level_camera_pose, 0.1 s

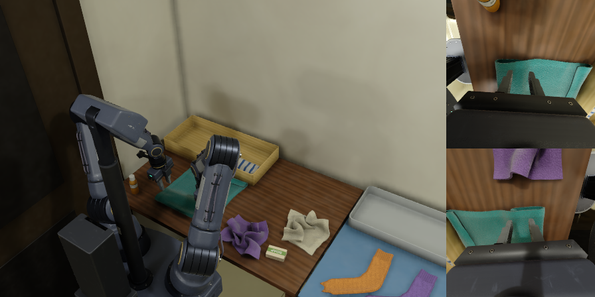R -116 1313 1281, 6 99 9, -57 11 -81, 34. L -310 1313 1416, 6 99 10, 57 -12 82, 34. Base. Camera 1376, -3 63 78, 100 5 0
R471828570506599509443511419034 L422828604506599510557488582034 B500500500

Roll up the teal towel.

R467830564506599509443511419034 L418830597506599509557489582034
